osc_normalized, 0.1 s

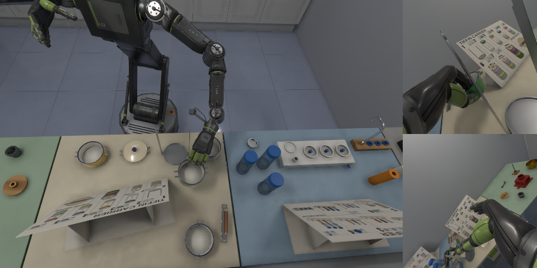R 409 23 1333, 44 87 -23, 85 -49 -18, 96, tips 15 -12 123, 21 106 124, 4 106 125, -13 107 122, -28 104 102. L 603 518 956, 55 -21 -81, -82 8 -57, 6, tips 16 -32 125, 20 -56 125, 4 -52 125, -12 -49 122, -27 -62 109. Base. Camera 915 571 1764, -48 -4 -87, -21 98 7

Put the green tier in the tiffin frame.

[0.000, 0.000, 0.000, 0.000, 0.000, 0.000, -1.00, 0.000, 0.000, 0.000, 0.000, 0.000, 0.000, 0.000, 0.000, 0.000, 0.000, 0.000, 0.000, 0.000, 0.000, 0.000, 0.000, 0.000, 0.000, 0.000, 0.000, 0.000, 1.00, 0.000, 0.000, 0.000, 0.000, 0.000, 0.000, 0.000, 0.000, 0.000, 0.000, 0.000, 0.000, 0.000, 0.000, 0.000, 0.000, 0.000, 0.000]
